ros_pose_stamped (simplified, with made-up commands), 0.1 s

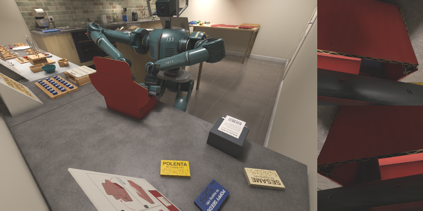R 471 -104 27, 44 -4 -90, -2 100 -6, 0. L 463 92 27, 44 4 -90, 0 100 5, 0. Base. Camera 979 461 480, -71 -40 -58, -49 87 -1
right_pose: {position: {x: 0.4706, y: -0.1044, z: 0.0266}, orientation: {x: -0.018, y: 0.974, z: -0.025, w: 0.224}}
right_gripper: {position: 0.0000}
left_pose: {position: {x: 0.4626, y: 0.0919, z: 0.0273}, orientation: {x: 0.005, y: 0.974, z: 0.023, w: 0.226}}
left_gripper: {position: 0.0000}
base: {forward: 0.0000, left: 0.0000, turn_left: 0.000}

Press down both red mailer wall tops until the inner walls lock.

right_pose: {position: {x: 0.4714, y: -0.1062, z: 0.0116}, orientation: {x: -0.015, y: 0.973, z: -0.027, w: 0.227}}
left_pose: {position: {x: 0.4627, y: 0.0963, z: 0.0103}, orientation: {x: 0.002, y: 0.975, z: 0.025, w: 0.223}}
left_gripper: {position: 0.0002}
base: {forward: -0.0002, left: 0.0002, turn_left: 0.000}
